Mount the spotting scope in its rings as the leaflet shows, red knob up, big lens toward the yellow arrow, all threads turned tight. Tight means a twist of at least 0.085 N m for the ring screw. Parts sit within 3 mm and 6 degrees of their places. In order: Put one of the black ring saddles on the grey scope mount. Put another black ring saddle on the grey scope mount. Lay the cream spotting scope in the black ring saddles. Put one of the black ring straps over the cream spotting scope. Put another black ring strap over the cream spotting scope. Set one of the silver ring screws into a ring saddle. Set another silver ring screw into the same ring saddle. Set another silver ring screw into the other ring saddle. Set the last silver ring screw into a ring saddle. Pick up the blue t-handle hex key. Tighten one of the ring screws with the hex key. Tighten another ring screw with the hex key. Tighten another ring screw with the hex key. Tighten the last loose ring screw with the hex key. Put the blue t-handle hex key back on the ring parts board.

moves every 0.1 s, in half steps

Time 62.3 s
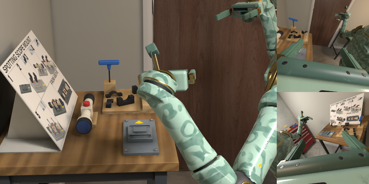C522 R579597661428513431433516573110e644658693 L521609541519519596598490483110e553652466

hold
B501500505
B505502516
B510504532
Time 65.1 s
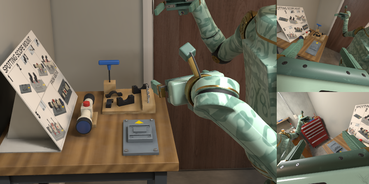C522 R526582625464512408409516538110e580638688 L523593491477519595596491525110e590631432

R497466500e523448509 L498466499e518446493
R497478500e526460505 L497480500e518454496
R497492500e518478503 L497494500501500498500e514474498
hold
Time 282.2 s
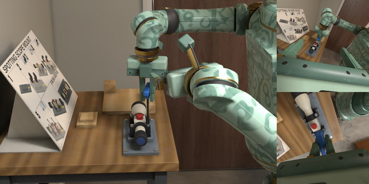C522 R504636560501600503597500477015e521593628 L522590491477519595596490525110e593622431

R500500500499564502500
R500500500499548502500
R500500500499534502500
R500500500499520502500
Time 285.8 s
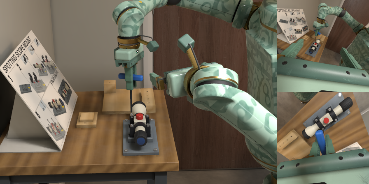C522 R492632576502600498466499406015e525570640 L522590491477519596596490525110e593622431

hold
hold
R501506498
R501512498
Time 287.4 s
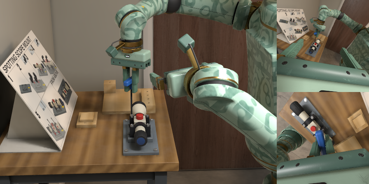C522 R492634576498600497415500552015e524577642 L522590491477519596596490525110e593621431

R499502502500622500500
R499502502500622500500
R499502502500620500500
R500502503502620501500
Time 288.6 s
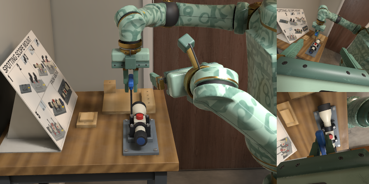C522 R492635576500600503600500491015e522589640 L522590491477519595596490525110e593622431

R500500500499606502500
R500500500499586502500
R500500500499550502500
R500500500499518502500
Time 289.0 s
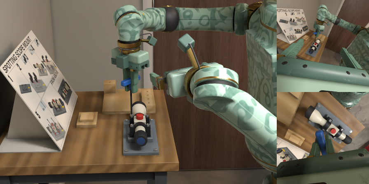C522 R492635576502600502576500435015e522593639 L522590491477519595596490525110e593622431

hold
hold
R500492500500488500500
R502486501500472500500
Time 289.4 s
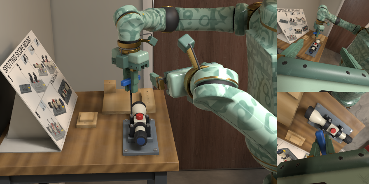C522 R492634576502600502577500436015e522593639 L522590491477519595596490525110e593622431

R502486501499442502500
R502492501499412502500
R500496500500392500500
R498498499501384498500
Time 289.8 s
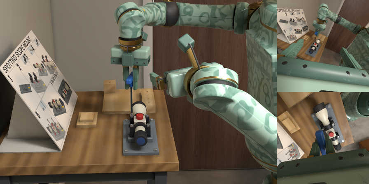C522 R492633577500600503599500490015e522588640 L522590491477519596596490525110e593622431

R498498499500380500500e502480504
R500498500500380500500
R500500500500380500500
R498498499500380500500
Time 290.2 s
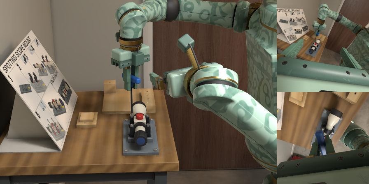C522 R491633576498600502571500571015e523583641 L522590491477519596596490525110e593622431

R500498500500380500500
R501498498499378502500
R501498498500380500500
R501498498500380500500
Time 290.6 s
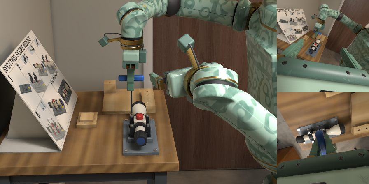C522 R491632576497600500490500599015e524579642 L522590491477519596596490525110e593622431

R501498498500378500500
R503500500500378500500
R503500500500380500500e502492501
R503498500500380500500
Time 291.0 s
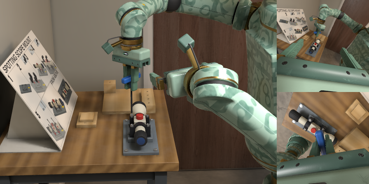C522 R492633576498600497416500554015e524576642 L522590491477519596596490525110e593622431

R503498500500380500500
R503498500500378500500
R504498501500378500500
R504500501501380498500
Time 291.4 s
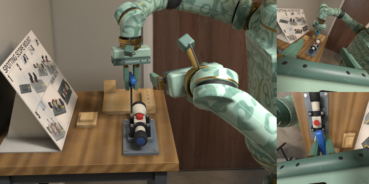C522 R492632575500600497405499468015e525573642 L522590491477519595596490525110e593622431

R502500501501380498500
R500498503500380500500
R502498504500386500500
R503498502500398500500
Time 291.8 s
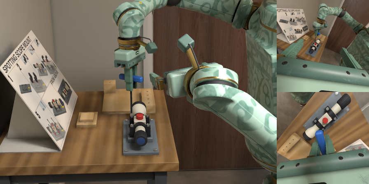C522 R492632576502600498463499407015e525570640 L522590491477519595596490525110e593622431

R502500501500438500500
R500500500500476500500
hold
hold
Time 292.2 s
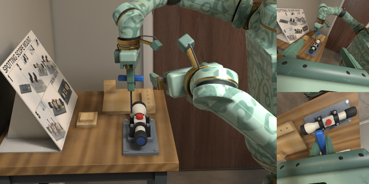C522 R492633576503600499491499400015e525569640 L522590491477519596596490525110e593622431

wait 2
R502502501
R500506500501500498500
R500508500501502498500
R500508500500512500500
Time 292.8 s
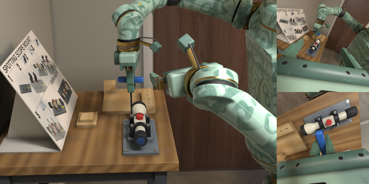C522 R492634576503600500489500401015e525570639 L522590491477519595596490525110e593622431

R500504500499550502500
R501502498500592500500
R501502498500614500500
R498502499500618500500e497522510
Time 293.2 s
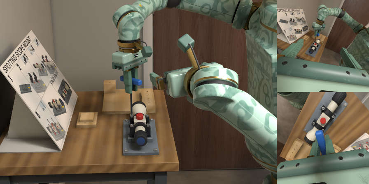C522 R492634576502600498430500429015e525572640 L522590491477519595596490525110e593622431

R498502499500620500500
R498500499499622502500
R500502500499622502500
R499502502499620502500
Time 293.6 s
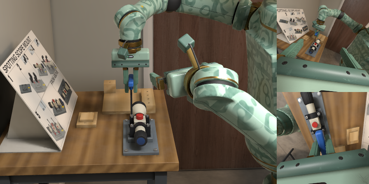C522 R492635575499600497401500510015e524576642 L522590491477519595596490525110e593622431

R499502502500620500500
R499502502500620500500
R499500502500622500500
R499500502500622500500
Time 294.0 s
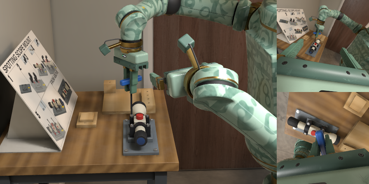C522 R491635576497600498445500584015e524578642 L522590491477519595596490525110e593622431

R500500503502620501500
R500500503502622501500
R500500503500622500500e497524498
R500500503500622500500
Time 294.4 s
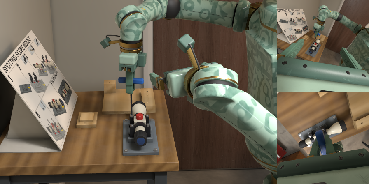C522 R491635576497600501531500595015e523582642 L522590491477519595596490525110e593622431

R502500501500620500500
R502500501502620501500
R502500501500622503500
R502500501499622502500
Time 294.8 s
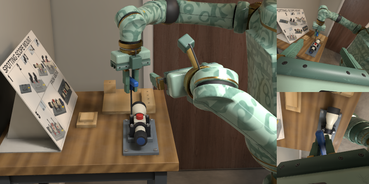C522 R492635576499600504594500535015e522586640 L522590491477519596596490525110e593622431

R502500501499622502500
R503500500499620502500
R503500500499618502500
R500500500500608500500
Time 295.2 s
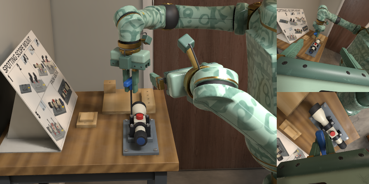C522 R492635576502600503587500451015e522591639 L522590491477519595596490525110e593622431

R500500500500568500500
R500500500499526502500
R500500500499504502500
hold
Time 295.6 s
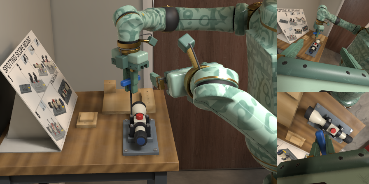C522 R492635576503600502575499434015e522593639 L522590491477519595596490525110e593622431

R500500500
R502492501499488502500
R502486501499472502500
R502484501499440502500e500484503
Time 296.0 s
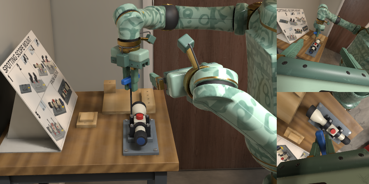C522 R492633577502600502584500446015e522591639 L522590491477519596596490525110e593622431

R502492501500412500500
R500496500500392500500
R497498500500384500500
R498498499500382500500
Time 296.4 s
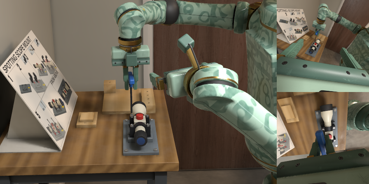C522 R492633577499600503597500523015e522587640 L522590491477519596596490525110e593622431

R500500500500380500500
R500500500500380500500
R498498499500380500500
R498498499499380502500
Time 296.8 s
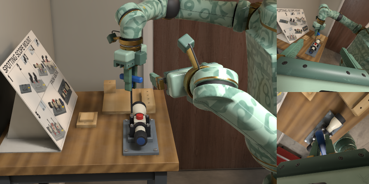C522 R491633576497600501544500590015e523582641 L522590491477519596596490525110e593622431

R501498498499378502500
R501498498500378500500
R501498498500380500500e502488501
R502498497500380500500
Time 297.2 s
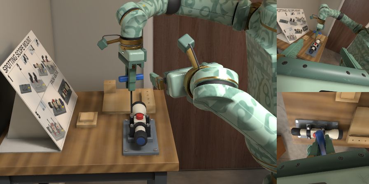C522 R491633576497600498457500590015e524578642 L522590491477519596596490525110e593622431

R504500498500378500500
R503498500500378500500
R503498500500380500500
R503500500500380500500
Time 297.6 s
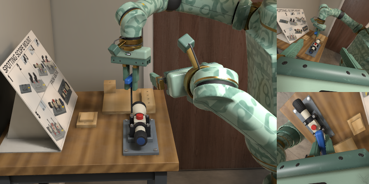C522 R492633575499600497403499523015e524575642 L522590491477519595596490525110e593622431

R503500500500380500500
R502498501500380500500
R503498502500378500500
R503498502500378500500
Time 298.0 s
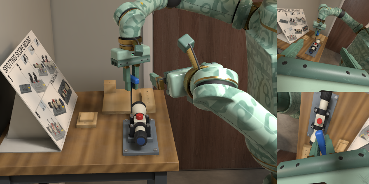C522 R492633576501600497421499439015e525572642 L522590491477519596596490525110e593622431

R502498501500380500500
R502500501501386498500
R502500501501400498500
R502500501500438500500
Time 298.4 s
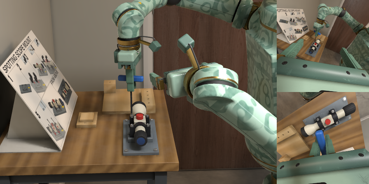C522 R492633576503600499486499401015e525570640 L522590491477519596596490525110e593622431

R502498501500476500500
hold
hold
R502502501
R502506501
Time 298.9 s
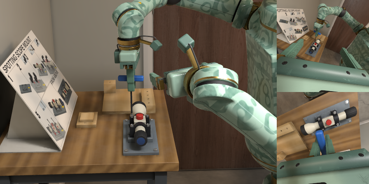C522 R492633576503600499491500400015e525569639 L522590491477519596596490525110e593622431

R500508500500502500500
R500508500500510500500
R500506500500546500500
R501504498500584500500e499518512
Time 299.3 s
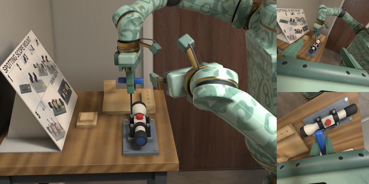C522 R492635576503600499476500403015e525571640 L522590491477519596596490525110e593622431

R501502498500608500500
R500502500499616502500
R500502500499620502500
R498502499500622500500
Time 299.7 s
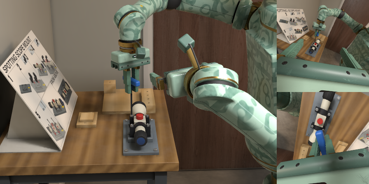C522 R492635575501600497412499452015e525574642 L522590491477519595596490525110e593622431

R497502500500622500500
R497502500500622500500
R499502502499622502500
R499502502499622502500
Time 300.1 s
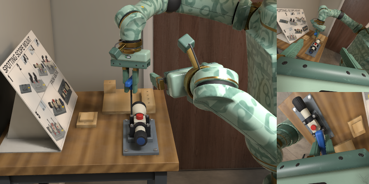C522 R492635575498600497408500539015e524576642 L522590491477519596596490525110e593622431

R499502502500620500500
R499502502500622500500e495522496
R500502503500620500500
R500502503499622502500
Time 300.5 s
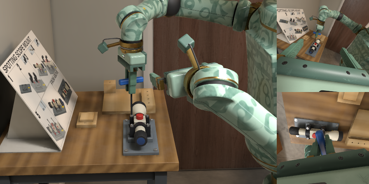C522 R491635576496600499472500596015e524580642 L522590491477519596596490525110e593622431

R500502503500622500500
R502502501500620500500
R502502501500622500500
R503502502500622500500
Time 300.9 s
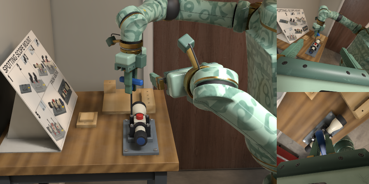C522 R491635576497600503558500582015e523583641 L522590491477519595596490525110e593622431

R503502502499620502500
R502502501499620502500
R502500501498616499500
R502500501498602499500e498530496
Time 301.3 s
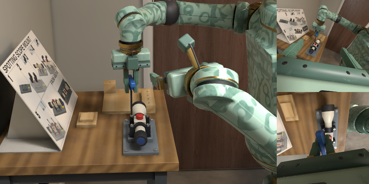C522 R492635576500600504600500508015e522588640 L522590491477519595596490525110e593622431

R501500498500562500500
hold
R500500500499504502500
hold
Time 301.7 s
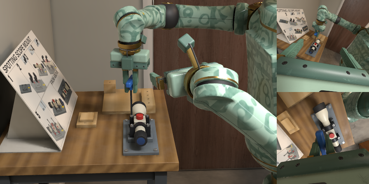C522 R492635576501600504598500480015e522590639 L522590491477519595596490525110e593622431

hold
R502492501500488500500
R502486501499472502500
R502484501499448502500
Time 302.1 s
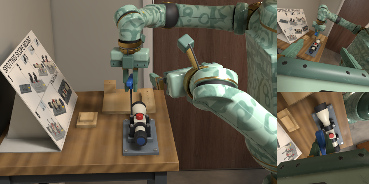C522 R492634577500600503599500489015e522589640 L522590491477519596596490525110e593622431

R502490501500426500500
R500496500500404500500
R498498499500388500500
R498500499502382501500
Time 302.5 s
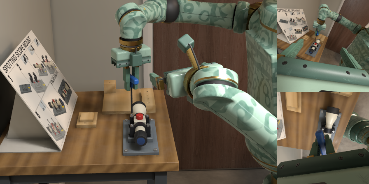C522 R492633576498600502584500554015e523584641 L522590491477519596596490525110e593622431

R498498499502380501500
R501498498500380500500
R501498498500378500500
R501500498500378500500
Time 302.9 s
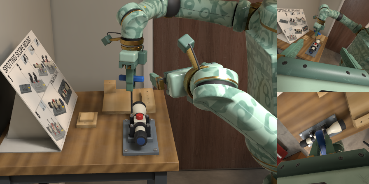C522 R491633576496600500512500599015e524580642 L522590491477519596596490525110e593622431

R501500498500378500500
R501498498500380500500
R501498498500380500500
R503498500500380500500
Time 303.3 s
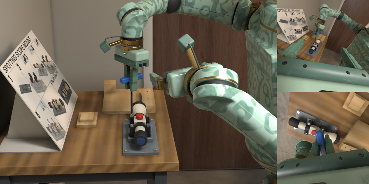C522 R492633576497600497430500571015e524576643 L522590491477519596596490525110e593622431

R504498498500380500500
R503500500500378500500e501492498
R503498500500378500500
R504500501502380501500
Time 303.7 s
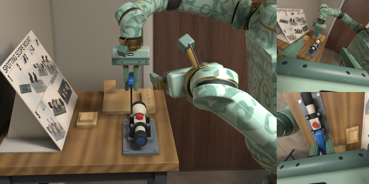C522 R492633575499600496400499490015e525574642 L522590491477519596596490525110e593622431

R504500501502382501500
R504498501501394498500
R502498501501414498500
R502500501500448500500
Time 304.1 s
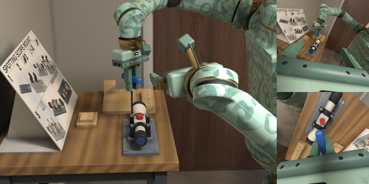C522 R493633575502600497435499424015e525571641 L522590491477519595596490525110e593622431

hold
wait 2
R500498500500500500500
hold
R500500503
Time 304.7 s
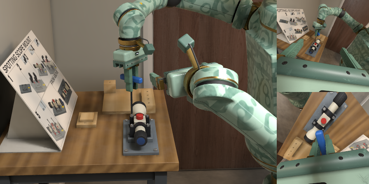C522 R492633575502600497442499418015e525571641 L522590491477519595596490525110e593622431

R499502502
R499504502
hold
R502504501503502500500
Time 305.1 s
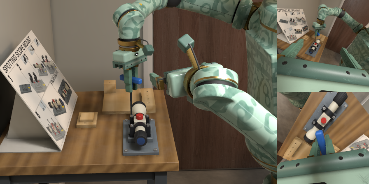C522 R492634576502600497442499419015e525572641 L522590491477519595596490525110e593622431

R503506500502510501500
R501506498500542500500
R500504500500576500500
R499502502500602500500
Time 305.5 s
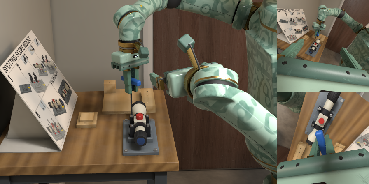C522 R492635575501600497421500439015e525573641 L522590491477519595596490525110e593622431

R499502502500614500500
R499502502500620500500e496522505
R499502502500622500500
R499502502500620500500
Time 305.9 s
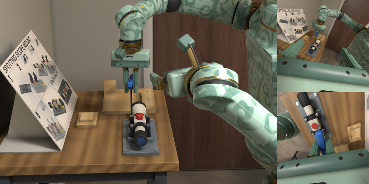C522 R492635575499600496402500521015e524577642 L522590491477519596596490525110e593622431

R499500502500620500500
R500500503501622498500
R500500503501622498500
R500500503500620500500
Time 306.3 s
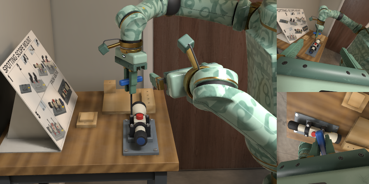C522 R491635576497600498455500589015e524579642 L522590491477519596596490525110e593622431

R502500501500622500500
R502500501500622500500
R502500501500622500500
R503500502500620500500
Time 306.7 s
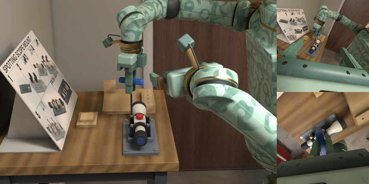C522 R491635576497600501542500591015e523582641 L522590491477519596596490525110e593622431

R503500502498620499500
R502500501498622499500e496530495
R503500500500620500500
R503500500500610500500
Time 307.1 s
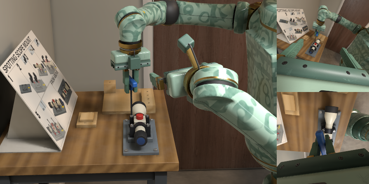C522 R492635576499600504597500525015e522587640 L522590491477519595596490525110e593622431

R503500500497594500500
R500500500497556500500
R500500500499520502500
hold
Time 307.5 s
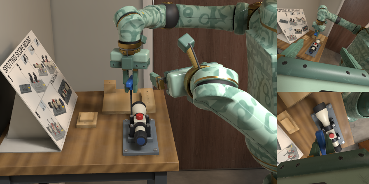C522 R492635577501600503598500480015e522590640 L522590491477519595596490525110e593622431

hold
R500492500499488502500
R502484501499472502500
R502484501500450500500
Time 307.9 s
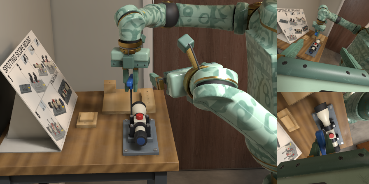C522 R492634577500600503599501490015e522589640 L522590491477519595596490525110e593622431

R500492500500426500500
R497498500500404500500
R497498500500388500500
R500498500500382500500
